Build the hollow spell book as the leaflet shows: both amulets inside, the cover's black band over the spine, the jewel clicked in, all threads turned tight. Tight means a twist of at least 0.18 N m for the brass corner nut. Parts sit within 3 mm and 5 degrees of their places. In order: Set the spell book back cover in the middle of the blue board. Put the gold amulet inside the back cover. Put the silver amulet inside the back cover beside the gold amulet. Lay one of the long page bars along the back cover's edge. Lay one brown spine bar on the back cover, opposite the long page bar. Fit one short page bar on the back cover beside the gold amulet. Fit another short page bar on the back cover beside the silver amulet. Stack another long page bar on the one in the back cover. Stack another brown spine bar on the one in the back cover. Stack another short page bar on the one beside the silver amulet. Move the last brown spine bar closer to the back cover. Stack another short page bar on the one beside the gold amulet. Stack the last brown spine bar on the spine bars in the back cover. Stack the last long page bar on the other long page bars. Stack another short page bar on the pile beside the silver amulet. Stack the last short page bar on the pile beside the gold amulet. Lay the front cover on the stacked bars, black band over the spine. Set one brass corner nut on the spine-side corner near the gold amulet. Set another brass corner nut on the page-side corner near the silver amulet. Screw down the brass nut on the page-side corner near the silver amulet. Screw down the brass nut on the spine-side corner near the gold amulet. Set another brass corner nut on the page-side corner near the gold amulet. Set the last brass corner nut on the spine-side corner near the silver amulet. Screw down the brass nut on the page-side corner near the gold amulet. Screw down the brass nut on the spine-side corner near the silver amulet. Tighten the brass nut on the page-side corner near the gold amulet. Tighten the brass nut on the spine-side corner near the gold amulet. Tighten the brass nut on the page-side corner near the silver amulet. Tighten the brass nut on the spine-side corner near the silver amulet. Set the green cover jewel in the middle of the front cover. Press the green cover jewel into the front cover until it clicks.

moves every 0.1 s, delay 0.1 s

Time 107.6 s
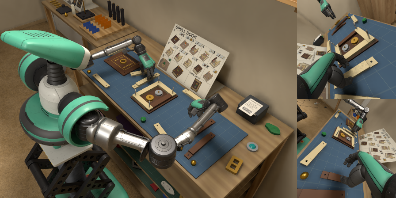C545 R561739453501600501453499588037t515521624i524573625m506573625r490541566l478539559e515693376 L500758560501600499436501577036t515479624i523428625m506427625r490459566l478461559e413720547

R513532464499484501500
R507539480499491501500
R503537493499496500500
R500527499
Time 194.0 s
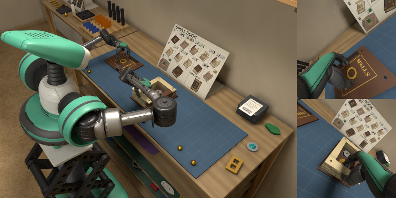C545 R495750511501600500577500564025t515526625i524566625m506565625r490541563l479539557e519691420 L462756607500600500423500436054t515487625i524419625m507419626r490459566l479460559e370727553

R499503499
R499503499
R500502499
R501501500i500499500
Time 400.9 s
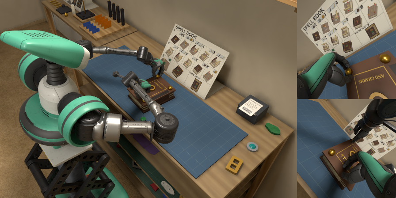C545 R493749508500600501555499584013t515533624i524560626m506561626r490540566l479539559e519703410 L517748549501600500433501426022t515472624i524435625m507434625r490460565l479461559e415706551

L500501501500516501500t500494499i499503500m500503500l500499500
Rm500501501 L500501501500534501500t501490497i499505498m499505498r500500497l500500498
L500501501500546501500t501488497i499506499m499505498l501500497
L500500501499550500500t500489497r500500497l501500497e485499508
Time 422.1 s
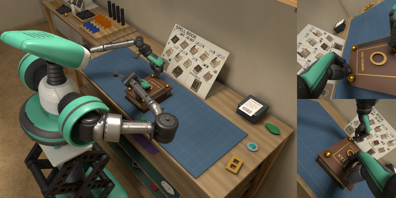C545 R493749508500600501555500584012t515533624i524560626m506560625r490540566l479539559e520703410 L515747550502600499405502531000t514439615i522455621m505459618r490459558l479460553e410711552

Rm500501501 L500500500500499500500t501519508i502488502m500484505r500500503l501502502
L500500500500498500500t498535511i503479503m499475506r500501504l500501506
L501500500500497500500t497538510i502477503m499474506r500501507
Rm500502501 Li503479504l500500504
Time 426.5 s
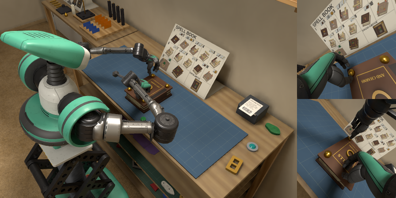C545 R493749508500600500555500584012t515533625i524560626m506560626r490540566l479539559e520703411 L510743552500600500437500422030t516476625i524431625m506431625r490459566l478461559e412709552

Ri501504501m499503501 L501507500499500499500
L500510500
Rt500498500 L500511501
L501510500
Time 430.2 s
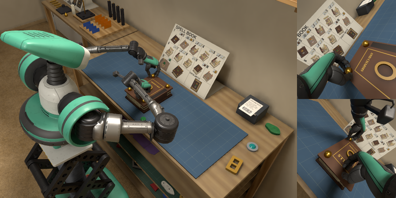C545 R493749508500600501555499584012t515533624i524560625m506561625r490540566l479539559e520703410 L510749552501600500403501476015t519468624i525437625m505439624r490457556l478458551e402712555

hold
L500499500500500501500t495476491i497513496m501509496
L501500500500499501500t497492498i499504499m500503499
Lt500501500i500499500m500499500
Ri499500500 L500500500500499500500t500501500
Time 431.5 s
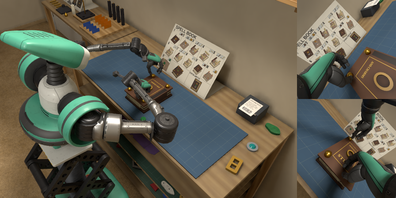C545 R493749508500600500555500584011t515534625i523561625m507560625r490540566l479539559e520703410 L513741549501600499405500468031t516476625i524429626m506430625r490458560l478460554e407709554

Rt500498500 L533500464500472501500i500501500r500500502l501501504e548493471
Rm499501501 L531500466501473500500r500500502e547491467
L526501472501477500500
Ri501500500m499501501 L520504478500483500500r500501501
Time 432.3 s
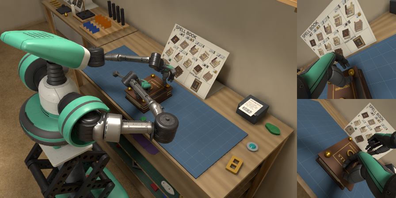C545 R493750508500600500555500584011t515533624i524560625m506560625r490540566l479539559e519703411 L531743528500600499437499422031t515476625i524431625m506430625r490460566l479461559e434706534

Ri500501501
Rm501502501
hold
hold
Rt500499501
Ri500502501m500503501
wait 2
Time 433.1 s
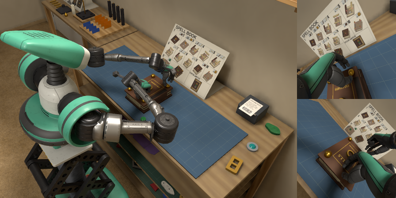C545 R493749508500600501555499584012t515533624i524559625m507560625r490540566l479539559e520703410 L531743528500600499437499422031t515476625i524431625m506430625r490460566l479461559e434706534

L501501501
hold
Rt501498500 L501502500
Ri501502500 L501505500
Ri501503500 L501509501
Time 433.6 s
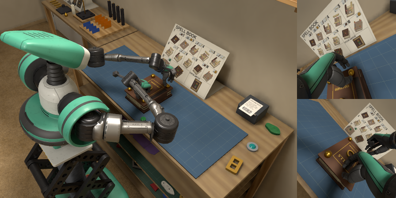C545 R493749508500600501555500584012t515533625i523560626m506561625r490540566l479539559e520703410 L531743528500600499437499422031t515476625i524431625m506430625r490460566l479461559e434706534

Rm500501501 L501511501
L500511500501500499500
L500509500t500499500i500501500
L500505501500500500500t500494500i500505500m501504501
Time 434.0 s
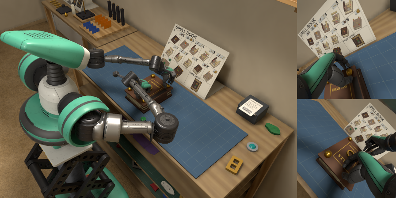C545 R493750508500600500555500584013t515533624i524560625m506561625r490540566l479539559e520703410 L531747528500600500437500422031t515476625i524431625m506430625r490460566l479461559e433708534

L501502501i500505500
L501501500t500495500i500505500m500505500
Ri500502501 Lt500498499i500501499m500501499
Lt501493498i500502499m500502499r500500499l500500499
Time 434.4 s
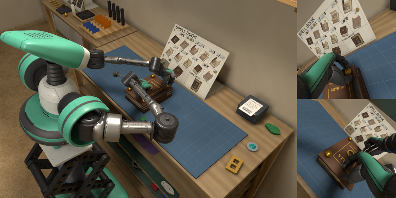C545 R493750508500600500555500584013t515533624i524560625m506561625r490540566l479539559e520703410 L531749528500600500437500422023t515473625i524436626m507434626r490460566l479461559e433709534

Lt501489497i499504499m500503499r500500497l500500497
Rt501499501 Lt501489497m500504499l501500497
Lt501488497i499505499r500500497
L501500501500504500500m500504498r500500497l501499497
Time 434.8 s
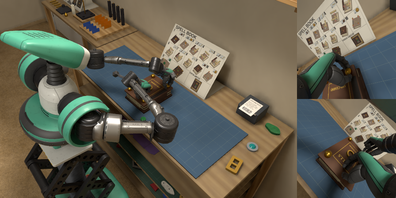C545 R493749508500600500555500584013t515533624i524560625m506561625r490540566l479539559e519703410 L531749528500600500437500422020t515471624i523436625m506436625r490460563l479461557e433709534

L501500501500511500500
Ri500502501 L501500501500524500500r500500497l500500498
Rm500500501 L501500501500538500500m500503499r500499497l500500498e480500521
L501500501499547500500
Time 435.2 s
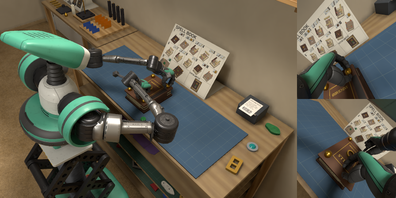C545 R493749508500600500555500584012t515534625i524560626m506561625r490540566l479539559e520703410 L531749528500600500420500441019t516471624i523437625m506437624r490460560l479460554e430709537

Rt501499500 L500500501499549500500
L501500501500549500500r500499498l500499499
L501500501500550500500
Ri500503500 L501500501499550500500
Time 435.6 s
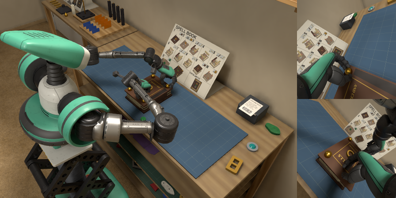C545 R493749508500600500555500584012t515533625i524560626m506560626r490540566l479539559e520703410 L531749528499600501400499508019t516470624i524436625m506436624r490459557l479460552e424710543

L501500501499549500500t498490498l500499499
L502500500499541499500t499496499i500503499m500502499
L501500500499529499500t500501500i500501500m500501500l500500501
L501500500500512500500i500499500m500499500l500501501
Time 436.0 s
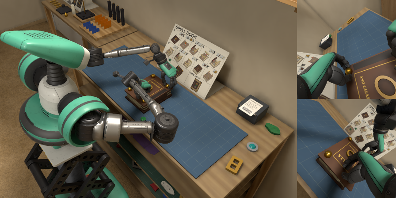C545 R493749508500600500555500584013t515533625i523561625m506560625r490540566l479539559e520703410 L531749528500600500424500565020t516471624i524436625m506436624r490458557l478459551e432707536

L501500500500496500500t500501500i500498500m500498500
Ri501501500m500501500 L500500500500478500500t500501500i500498500m500497500
Rt500499499 L500500500500462500500m500498500e473509526
Ri501500500 L500500500500454500500
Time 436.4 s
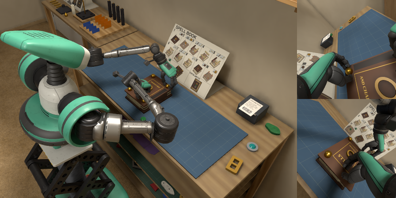C545 R493749508500600500555500584013t515533625i523562625m506560625r490540566l479539559e520703411 L531749528500600500419500559024t516473624i524434625m506434624r490458557l478460552e431708537

Ri500500501 L500500499500452500500
Ri500500501 L501500499499451499500t499501500i500499500r500501502l501500502
Rt500501501 L501500499499450499500
L501500500500450500500
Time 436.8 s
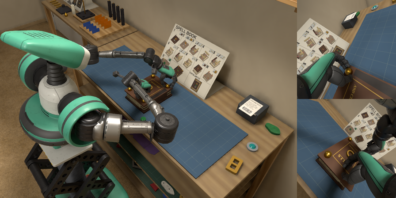C545 R493749508500600501555499584014t515532624i524561625m506560625r490540566l479539559e520703410 L531749528500600500401500485025t516473624i524433626m506433624r490459558l478460553e424709543

Ri500500501 L501500500500451500500t499499500i500501500m500499501r500501506l500501506
L501500500500459500500t499496500i500505500m500503501r500500508
Rm500500501 L501500500500471500500m500504501e517495483
Rt500501500m500499500 L500500501501488501500t500497499i499501499m500501499r499500502
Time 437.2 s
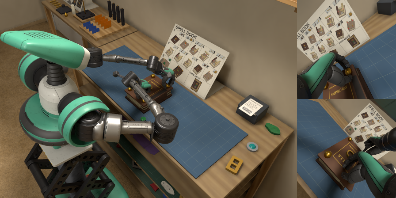C545 R493749508500600501555499584013t515533625i524560626m506561625r490540566l479539559e520703410 L531749528501600499430500429023t515473625i524435626m506434625r491460565l478461559e430708537

L500500501501505501500t501493498i499501499m500501499r499500498l501500498
L500500501500522501500t502488497i499503499m500502498r500500497
L501500501499538501500t501489497r500500497l501500497
L500500501499547500500t500489497i500505499m500504499r500500497l501500497
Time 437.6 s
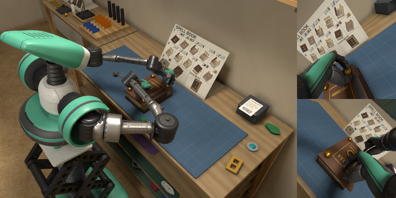C545 R493749508500600501555499584012t515533625i524560626m506560625r490540566l479539559e519703410 L531749528500600500420500441020t516471624i523436625m506436624r490460564l479461558e430708537

Ri500500499 L501499501499549500500r500500497
Rt499500499 L501499501500549500500r500500497l500500498
L501499501500549500500t499490498r500500497l500500498
L501499501499550499500l500500498
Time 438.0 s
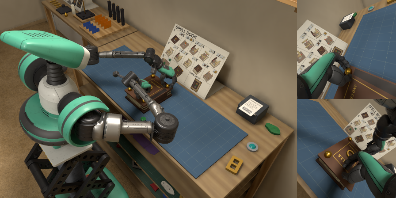C545 R493750508500600501555500584012t515534624i524561625m506560625r490540566l479539559e519703410 L531749528499600501400499508019t516470624i524437625m507436625r490460560l479461554e424709543

L501499501499550500500t498491498r500500498
L502499501499542500500t499496498i500502499m500502499r500500499
L502499500499529499500t500501500i500501500m500500499r500500501l500500501
L501499500499516499500t500501500i500499500m500499500
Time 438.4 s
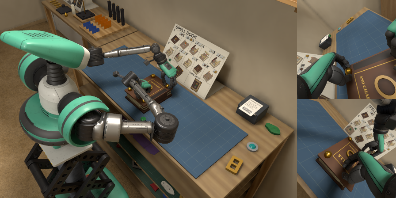C545 R493750508500600501555499584012t515533624i524561625m506560625r490540566l479539559e519703410 L531749528499600501425499566020t516471624i524436625m507436625r490460558l479461553e432707536

Rt500500501m500501501 Lt500501500i500498500m500498500
hold
R500507498i501499501 Lm500498500
Lm500499500
hold
L501500500500499500500t500501500
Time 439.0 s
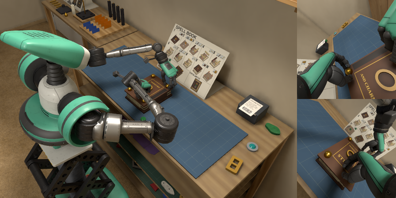C545 R493749508500600501555500584012t516534625i524560626m506560625r490540566l479539559e519703410 L531749528500600500431500572024t516473624i524434625m507433625r490460560l478460554e435705533

L500500500500493500500
R499508498t499500500 L500500500500484500500e483507517
Ri499500500 L500501500500469500500
L500501500500457500500i500499500r500500502l500500502
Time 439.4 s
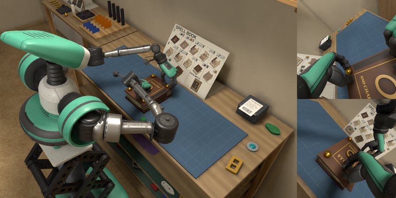C545 R493749508500600501555499584011t515534625i524560626m506560625r490540566l479539559e520703410 L531748528500600500420500559025t516474624i524434625m507433625r490460560l478460554e432706536

R499507498t499499500i499501500 L500500499499453499500t499500500r500500503
R500507498 L500500499499453499500i499499500m500499501r500499503l501500504
L500500499500453499500i499499500r500499503
L501500500500452500500r500500503l501501502
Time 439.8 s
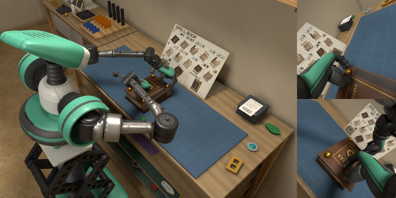C545 R493749508500600501555500584012t515534624i523560625m506560625r490540566l479539559e520703410 L530749528500600500400500495026t516474624i524433625m507433625r490460563l479461557e424708544

L502500500500451500500l500500502e518494486
Rm500501500 L502499500501452500500r500500502
L501500500501463500500l500500501
L500501500500476500500t500497500i500502500m500503500
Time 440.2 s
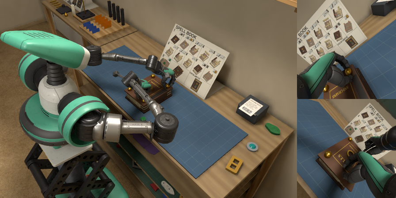C545 R493749508500600500555500584012t515534624i523560625m506560625r490540566l479539559e520703410 L531749528501600501426501433027t515474624i523432625m507432626r490460566l479461559e429707539

L500501501500488501500t500495500i500504500m500506500
Rt500498500i501500500 Li500504500
Lt500501500i500504500m500506500
L501501500500501500500i500502500m500501499
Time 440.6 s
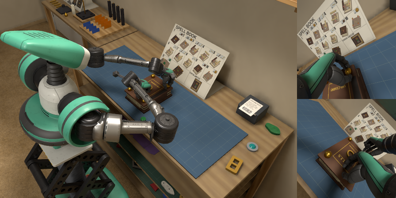C545 R493749508500600501555500584012t515534624i524560625m506561625r490540566l479539559e520703410 L531749528500600501437501423021t515472625i524436625m507436626r490460566l479461560e433707535

Rm500501501 Lt501486496i499505498m499507497r500500499l500500499
Ri500501500 L500500500500501500500t502472490i499510496m499512494r500500497l500500497
Lt504463484i498515494m499516492l501500497
Lt504466485m499517492r500500497
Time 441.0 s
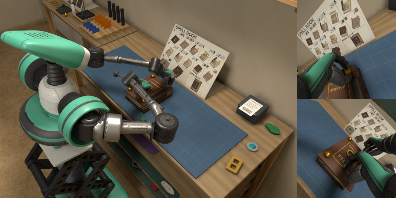C545 R493750508500600500555500584012t515533624i524560625m506560625r490540566l479539559e520703410 L531749528500600501436501423017t516470624i524438625m506438625r491460564l479461558e433707535

Lr500500497l501499497
hold
Ri500501501 L501499500500501500500r500500497l500500498
L500499500500505500500t503467485r499500497l500500498
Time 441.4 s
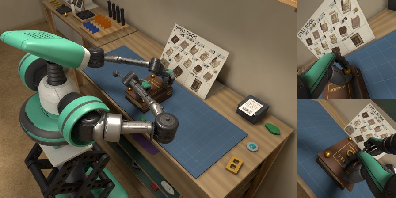C545 R493750508500600500555500584012t515533624i524560625m506561625r490540566l479539559e520703410 L531749528500600501436501423016t516469624i524438624m506438625r491460561l479460555e433707535

L500499501500509500500
Rt500499501 L501499501500512500500t502470488i498513496m499515493r500499498l500499498
L500499501500512500500t500475491i498510497m500512495r500499498l500499498
L500499500499512500500t500472489i498512496m500513494
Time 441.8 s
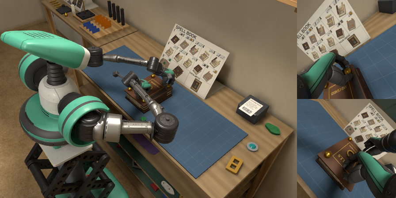C545 R493749508500600501555499584012t515533624i524560625m506561625r490540566l479539559e520703410 L531749528500600501426501433016t517469624i524438625m505438625r490460558l479460552e431707537

Rm501500501 L501499501499512500500t500469487i497514495m500515493r500499499l500499499
L501499500500512500500t500470487i498513495e494497507
L500499500500512500500m499514493r500498499
Ri499501500 L500499500500513500500t501467485i498515494m499516492
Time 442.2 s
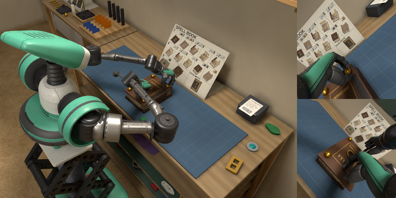C545 R493749508500600500555500584012t515533625i524560625m507560625r490540566l479539559e520703410 L531749528500600501415501447016t517469624i524438625m506438625r490459557l478459551e428707540

L501499501500513500500t500474490i498511496m500513494
L501499501500512500500t499477492i498509497m500511495r499499499
Rm500501501 L500499501499512500500t499473489i498511496m500513494
L500499500499512500500t500470487i498513495m499514493
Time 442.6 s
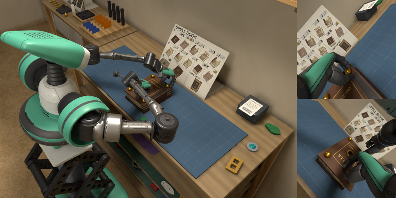C545 R493749508500600500555500584012t515533625i523561625m507560625r490540566l479539559e520703410 L531749528501600501407501464017t516470624i524438625m506438625r490457556l478459551e426707542

Rt500499500i501501501m499501501 L501499500500512500500t501467485i498514494m499516492
L501499500500512500500
L500499501500512500500i497514495
Ri501501500m500501500 L500498501500512500500
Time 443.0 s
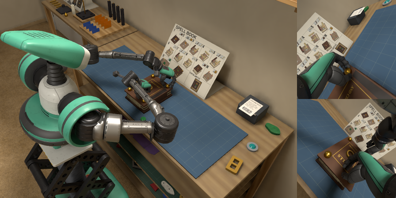C545 R493749508500600500555500584012t515533625i523560626m506560626r490540566l479539559e520703410 L531749528501600501402501481016t516469624i524438624m505438625r490457555l478458551e424708543

L501498501500512500500t500471488i498513496m500515494
L501498501500512500500t500469487i498514495m500515493
Ri501501500 L501499501500512500500t500467486i498515495m500516493
Rt499499500m500501501 L501499501499512500500
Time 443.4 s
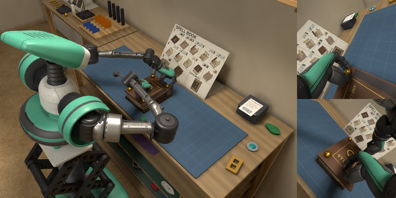C545 R493749508500600500555500584012t516533624i524560625m506560625r490540566l479539559e520703410 L531749528501600501400501499016t516469624i523438625m505438625r490457556l478458551e423708544

L500499501499512500500
R499507499 L501499501500512500500
L501499500500512500500
L501499500500512500500
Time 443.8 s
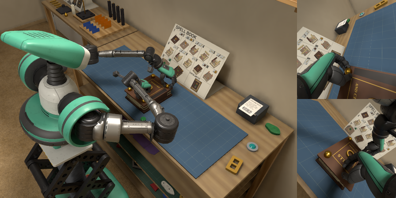C545 R493750508500600500555500584012t515533624i524560625m506560625r490540566l479539559e520703410 L531749528501600500401501517016t517469624i524438625m505439625r490457555l478458551e423709544

Ri500501501 L500499500500512500500t497467486i498515494
Rt498499500 L500499500500513500500
L501499500500512500500
L501499499500509500500t494468485i497517493
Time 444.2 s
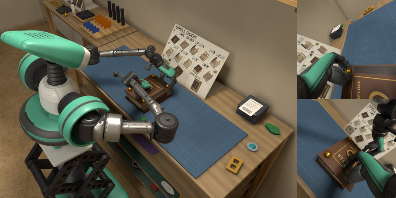C545 R493749508500600500555500584012t515533624i524560625m506560625r490540566l479539559e520703410 L531749528501600500406501534015t520468624i524437625m504439625r490457555l478458551e425709543

Rt499500500 L501499500500506500500
Rm501502501 L501499500500505500500
L501499500500505500500t492469486
L501499500500504500500e503495499
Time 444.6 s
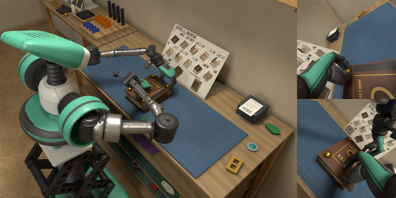C545 R493749508500600501555499584012t514533624i524560625m506560625r490540566l479539559e520703410 L531749528501600500409501542015t520468624i524438625m504439625r490457555l478458551e426709542

L501499500500505500500
Rt500501500 L501499500500508500500
L501499499500510501500
Rt501500500i500502500 L501499499500509501500
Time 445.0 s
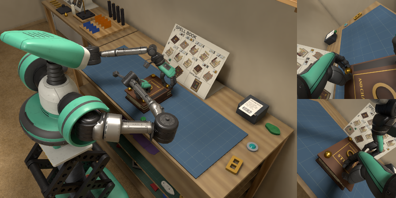C545 R493749508500600501555499584012t514533624i524560625m507560625r490540566l479539559e519703410 L531749528502600500413501550015t517468624i524437625m504440625r490457555l478458551e427708541

L501499499500506500500t493469485
Rm500503500 L500498499500505500500
Rm500503501 L500500500500500500500
Rt501500501
